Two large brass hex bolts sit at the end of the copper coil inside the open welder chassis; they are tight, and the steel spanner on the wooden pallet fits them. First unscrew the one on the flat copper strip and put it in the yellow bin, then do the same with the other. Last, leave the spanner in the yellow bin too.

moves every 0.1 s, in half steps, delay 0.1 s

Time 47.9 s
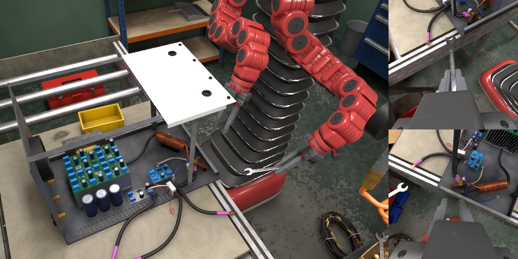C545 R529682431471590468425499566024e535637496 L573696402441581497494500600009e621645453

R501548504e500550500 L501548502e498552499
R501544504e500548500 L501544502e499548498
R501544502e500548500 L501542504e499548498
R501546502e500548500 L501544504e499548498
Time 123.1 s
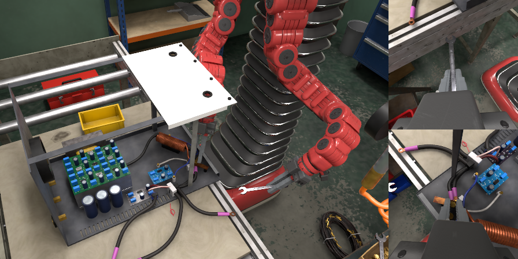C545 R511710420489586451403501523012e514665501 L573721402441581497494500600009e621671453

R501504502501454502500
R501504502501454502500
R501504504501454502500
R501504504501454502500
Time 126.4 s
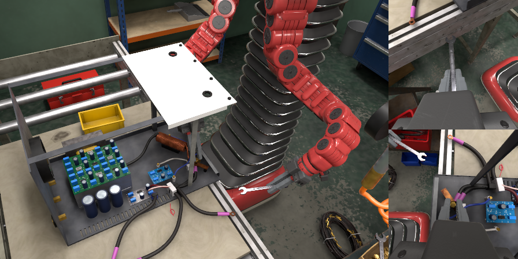C545 R512708420520586454409499458012e501662499 L573721402441581497494500600009e621671453

R500482506499542498500
R500486508499544498500
R500486508498542499500
R502486506497536497500
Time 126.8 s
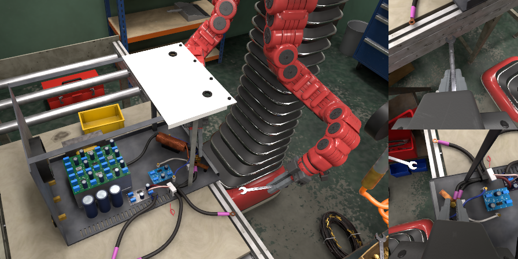C545 R512705421509586450402500483012e503662503 L573721402441581497494500600009e621671453

R499490502494528491500
R499496498489514482500
R498500494483502474500
R499498496481494466500
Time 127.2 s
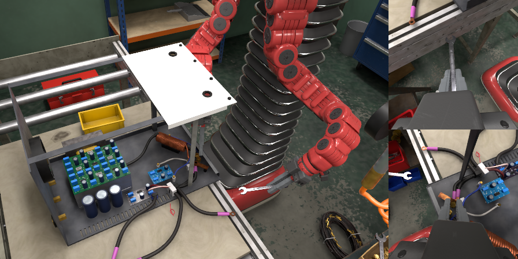C545 R512703422503584446400505501012e505663505 L573721402441581497494500600009e621671453

R499494502482494461500
R500490516487498458500
R501486529491502457500
R500480546497506457500
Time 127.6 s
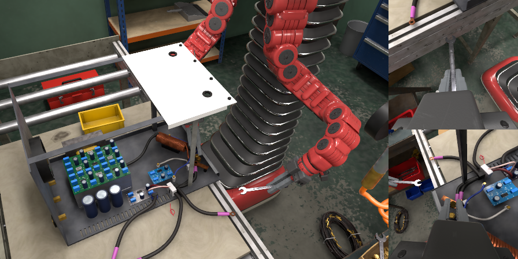C545 R512703422522575438404526497012e499668511 L573721402441581497494500600009e621671453

R496474561503510458500
R486468580509514464500e464508559
R479466594513516472500
R465474609519518485500
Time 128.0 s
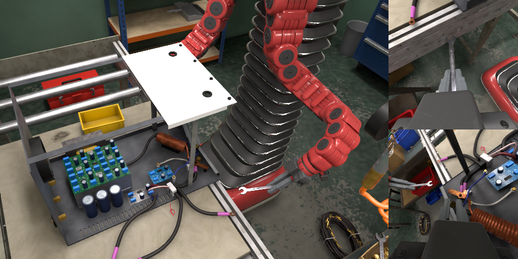C545 R511699431536568436413549504012e494672520 L573721402441581497494500600009e621671453

R453480610522520496500e457476573
R436494602524520512500e447456572
R426502586523522523500e447444566
R419514571520520530500e455440557
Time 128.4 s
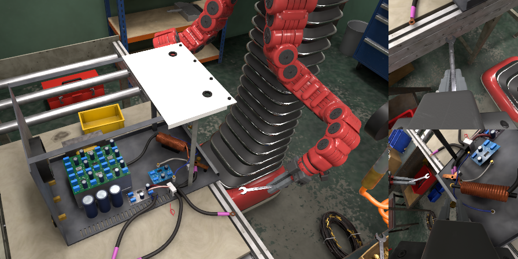C545 R503696450530574440417551520012e487669534 L573721402441581497494500600009e621671453

R420518558519518534500e468442544
R430520548520516536500e484450525
R441518543520512538500
R451516542520510538500
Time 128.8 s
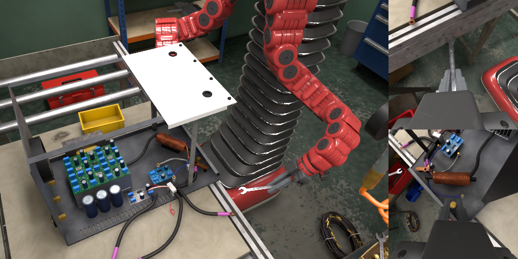C545 R489699461508584447412531536012e480659543 L573721402441581497494500600009e621671453

R455514541520510536500
R447514543518512528500
R433514545515514519500
R411510540509520510500
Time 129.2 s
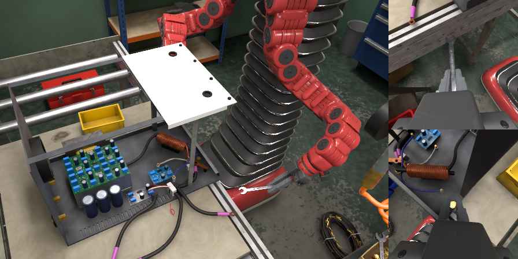C545 R480702467486589457410507544012e481655543 L573721402441581497494500600009e621671453

R392500529503526505500
R382482515499532504500e478500494
R378466499497534505500e476498473
R380456486498536507500e478488454
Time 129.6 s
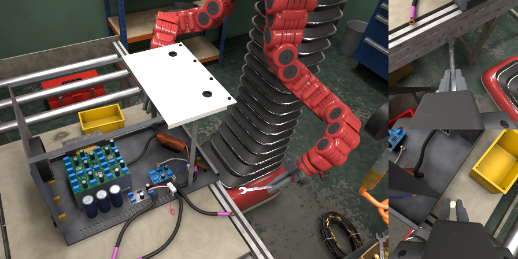C545 R462703473477590464417502556012e478654545 L573721402441581497494500600009e621671453

R383460473498538507500e480476441
R391478465496536507500e490486432
R404502459495532505500e501506427
R428540463497524505500
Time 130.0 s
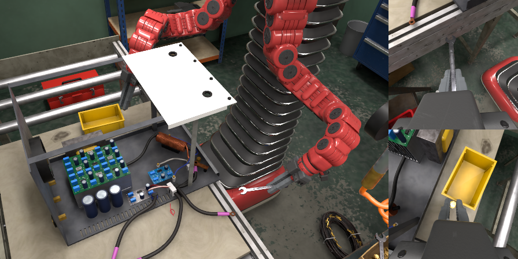C545 R441697469468590469431501573012e474651535 L573721402441581497494500600009e621671453

R451566470
R467578478499506504500
R477572483
R484552488
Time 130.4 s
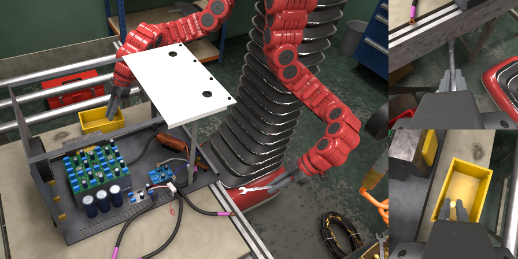C545 R430707463464589472439501580012e476656525 L573721402441581497494500600009e621671453

R490534492
R497514495
hold
hold
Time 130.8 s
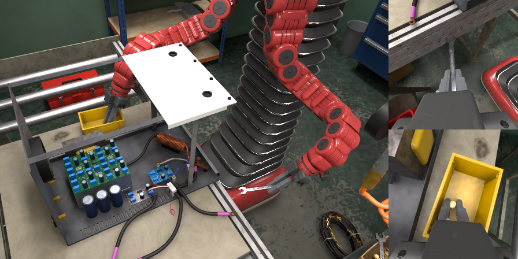C545 R428715461463588472440500580012e478660523 L573721402441581497494500600009e621671453

R502502501500500500514
hold
hold
hold
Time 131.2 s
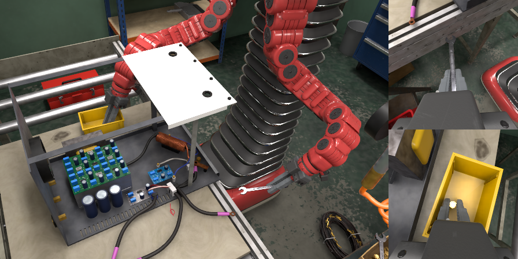C545 R428715461462588472440500580021e478660523 L573721402441581497494500600009e621671453

hold
R501498502
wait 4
R501492502 L501492502
R501482502e499482498 L501480502e499484498
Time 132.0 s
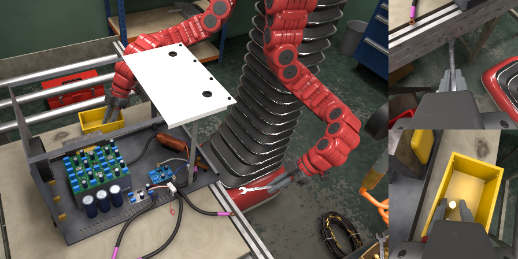C545 R428715461463588472440500580026e478660523 L573721402441581497494500600009e621671453

R501468502e499468498 L501468502e499470498
R501454502e501454498 L502454501e499456498
R502444501e499448498 L501444504e499450498
R501434502e498442499 L501432504e501442498
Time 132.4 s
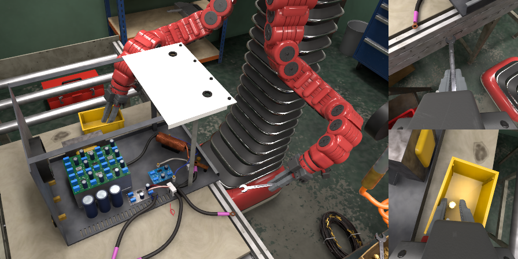C545 R428711461463588472440500580026e478656523 L573717402441581497494500600009e621666453

R501434502e498442499 L501434502e501442498
R501440504e499444498 L501440502e499444496
R501444502e499446498 L501444502e497448497
R501442502e499444498 L501442502e498446499
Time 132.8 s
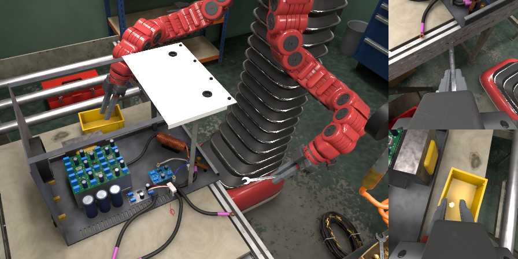C545 R428700461463588472440500580026e478646523 L573706402441581497494500600009e622656453

R501442502e499444498 L501442502e499446498
R501444504e499446498 L501442502e499446498
R501446502e499448498 L501444504e499448498
R501446502e499448498 L501444502e498448499
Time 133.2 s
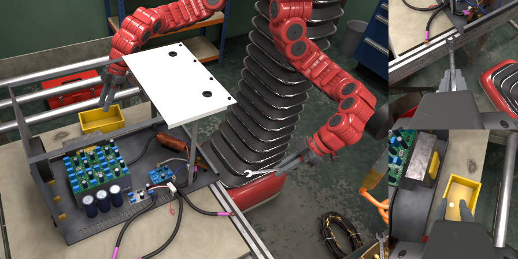C545 R428690461463588472440500580026e478636523 L573696402441581497494500600009e622647453

R501444502e499446498 L501444502e498446499
R501442504e499444498 L501442502e499446498
R501446504e499448498 L501446504e499448498
R501446504e499450498 L501446504e499450498
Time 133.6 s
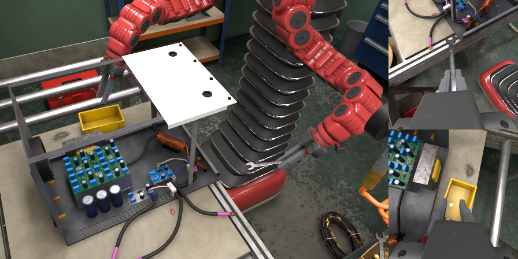C545 R428680461463588472440500580026e478626523 L573686402441581497494500600009e621637452

R501448502e501452496 L501448502e498450499
R501448502e501450496 L501448502e498450499
R501454502e501452498 L501454502e496452499
R501464504e503460497 L501464504e496460501
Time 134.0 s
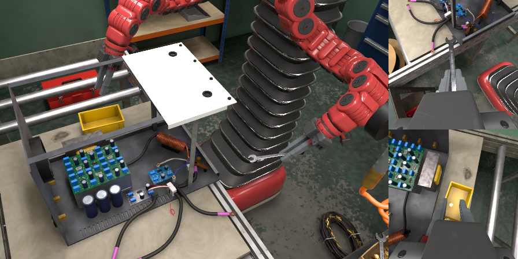C545 R428671461463588472440500580026e478617523 L573677402441581497494500600009e621628453

R501478504 L501476504
hold
hold
L501496502
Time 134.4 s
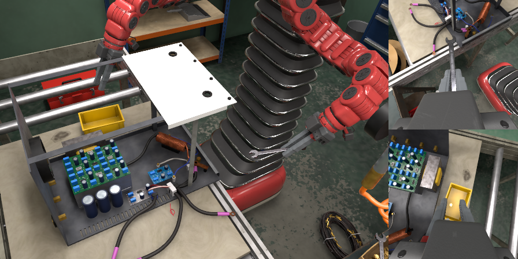C545 R428667461463588472440500580026e478612523 L573673402441581497494500600009e621623453

hold
hold
R518516514502502501500 L491512504501502496500e492496492
R536538528506502500500 L481530505503506489500e483492484
R557560543511504501500 L470544506504508484500e471496477
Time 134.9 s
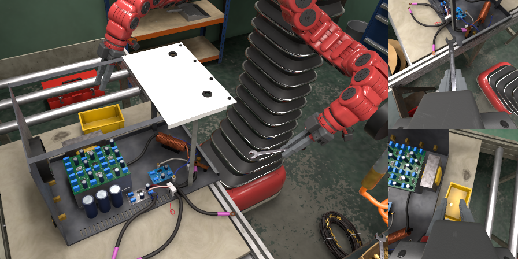C545 R429669461462588473440499580026e478612523 L572674402442582498495499600009e621623453

R567572550511506501500 L467550507505508480500
R574574553509506504500 L461554510503508481500
R581578555509504502500 L459556517503508481500
R586576550506502500500 L459552523502508485500
